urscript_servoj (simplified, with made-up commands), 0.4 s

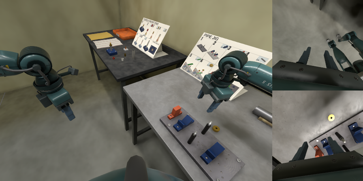R joints 68 59 -65 102 -103 94 121, 473 -308 945, 8 0 -100, -99 -15 -8, 68. L joints 119 59 -121 120 -80 78 16, 386 254 984, 0 0 -100, -65 -76 0, 46. Torso joints 399. Base. Head 0 41. Camera 113 0 1335, 75 0 -66, 0 -100 0
right: servoj([1.1882, 1.0276, -1.1430, 1.7822, -1.7945, 1.6421, 2.1188])
right: rq_move(98)
left: servoj([2.0814, 1.0352, -2.1115, 2.0997, -1.3949, 1.3700, 0.2748])
left: rq_move(149)
set_torso([0.399])
set_base([0.000, 0.000, 0.0000])
set_head([0.0010, 0.7218])

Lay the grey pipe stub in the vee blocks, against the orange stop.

right: servoj([1.1048, 1.2290, -1.0960, 1.7469, -1.7996, 1.5121, 2.1881])
set_base([0.000, 0.000, 0.0004])
